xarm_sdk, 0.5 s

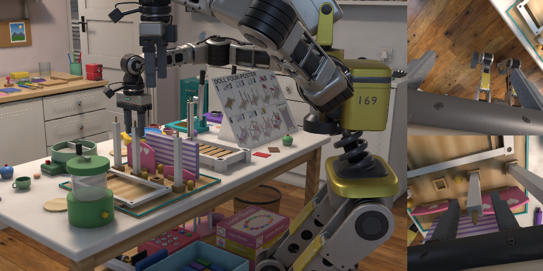R 585 -125 161, 0 0 -100, 84 -55 0, 45. L 427 283 400, 0 0 -100, 0 -100 0, 110. Base. Camera 199 1369 580, 11 -96 -27, -99 -11 0
right.set_servo_cartesian([585.5, -124.7, 161.1, 179.9, 0.0, 56.8])
right.set_gripper_position(349)
left.set_servo_cartesian([426.9, 282.7, 400.0, 180.0, 0.0, 0.0])
left.set_gripper_position(850)
base.move(0.0, 0.0, 0.0)

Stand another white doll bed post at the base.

right.set_servo_cartesian([584.9, -125.3, 151.0, 179.9, 0.0, 56.8])
left.set_servo_cartesian([426.8, 282.7, 400.1, 180.0, 0.0, 0.0])
base.move(-0.1, 0.0, 0.0)
